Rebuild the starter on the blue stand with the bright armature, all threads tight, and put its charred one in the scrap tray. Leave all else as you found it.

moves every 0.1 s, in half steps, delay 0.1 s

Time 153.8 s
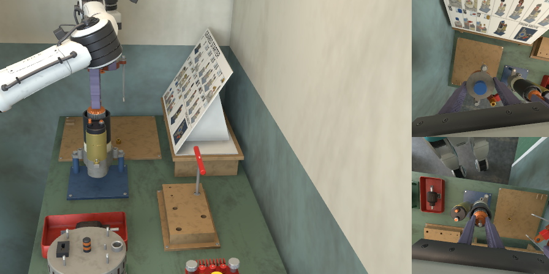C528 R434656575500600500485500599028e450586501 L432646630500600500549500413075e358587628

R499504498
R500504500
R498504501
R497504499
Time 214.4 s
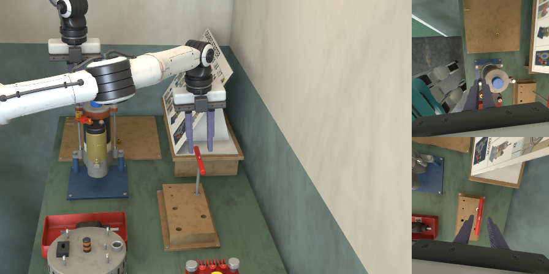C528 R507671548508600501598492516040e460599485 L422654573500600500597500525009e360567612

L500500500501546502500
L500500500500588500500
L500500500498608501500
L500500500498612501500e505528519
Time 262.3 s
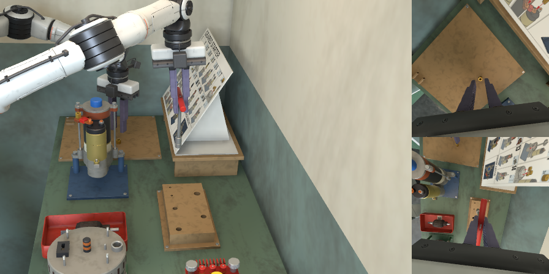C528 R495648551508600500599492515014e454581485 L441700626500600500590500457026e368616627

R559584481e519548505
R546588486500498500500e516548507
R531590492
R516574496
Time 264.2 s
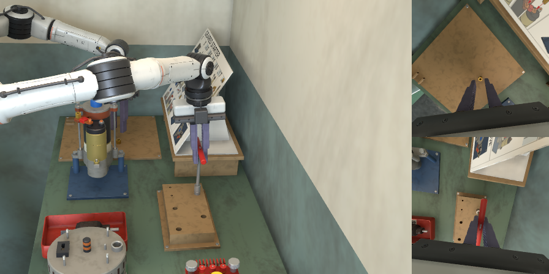C528 R508680548508600500598492516014e460600487 L441700626500600500590500457026e368616627

R500510500
R500510500
R500508500
R500508500
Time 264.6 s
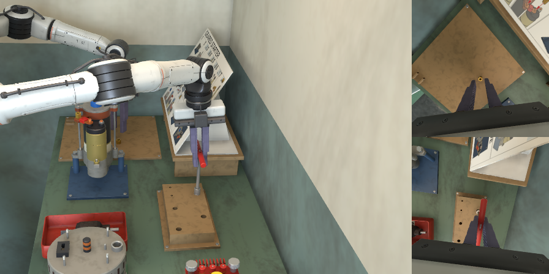C528 R508682548508600500598492516014e460601487 L441700626500600500590500457026e368616627

R500510500
R500510500
R500508500
R500508500
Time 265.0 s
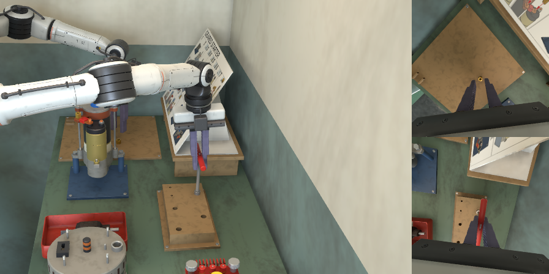C528 R508684548508600500598492516014e460602487 L441700626500600500590500457026e368616627

R500510500
R500510500
R498506501
hold
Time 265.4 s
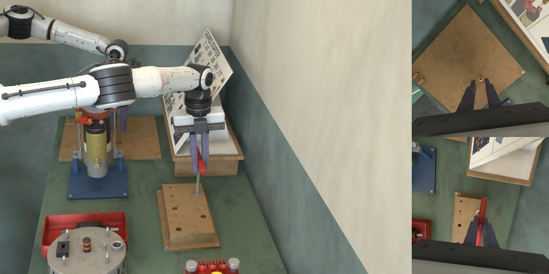C528 R508687548508600500598492516014e460603487 L441700626500600500590500457026e368616627

R500500500
hold
hold
R500500500500500500526
hold
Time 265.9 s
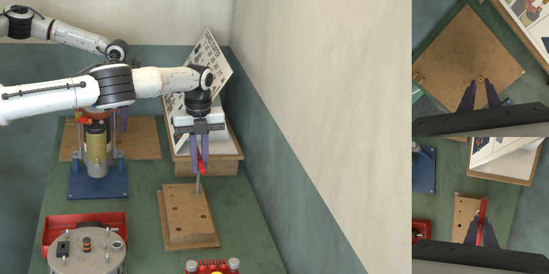C528 R508687548508600500598492516014e460603487 L441700626500600500590500457026e368616627

hold
hold
hold
hold
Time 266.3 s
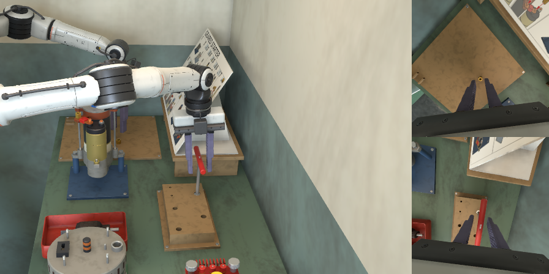C528 R508687548508600500598492516040e460603487 L441700626500600500590500457026e368616627

R499488498 L500508500
R499464498 L500522500500498500500
R500442500 L500534500
R501430502 L499540498500498500500
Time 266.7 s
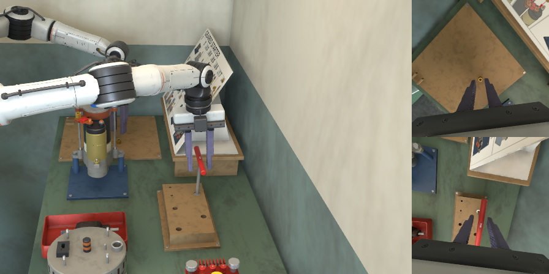C528 R508683547508600500598492516040e460602487 L441703626500600500591500458026e368617626

R499422498 L497538499500498500500
R495416493 L500530500
R484420476500500500507 L500520500
R469432452501500502500e495450438
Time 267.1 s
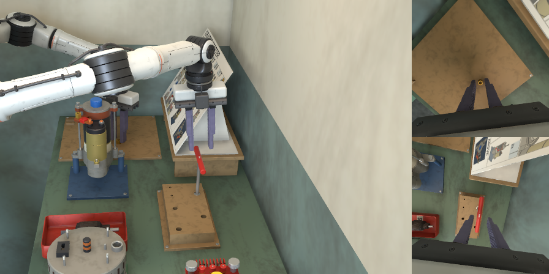C528 R507666547508600500598492516040e459594485 L441710626500600500591500459026e369622625

R456448431500500504515e495456414
R447464420e492466402
R443474415500500504514
R441476414498500507500
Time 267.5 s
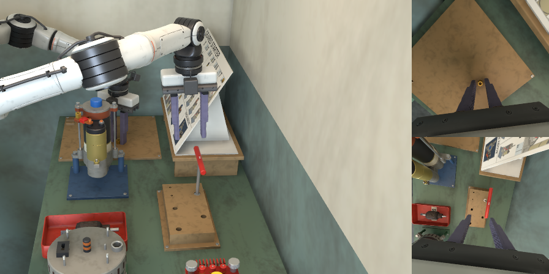C528 R498654534507600501598493516055e458585467 L441711625500600500591500459026e369622625

R443476413498500507507
R443476413
R443476413498500505508
R443476415498502507500e470510417
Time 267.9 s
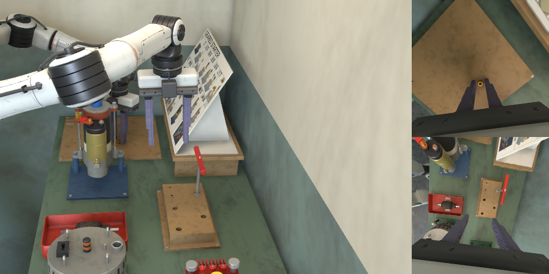C528 R486649515504600501599496516069e453584445 L441711626500600500591500459026e369622625

R450480427498502507503
R462486446
R479492467
R492498486
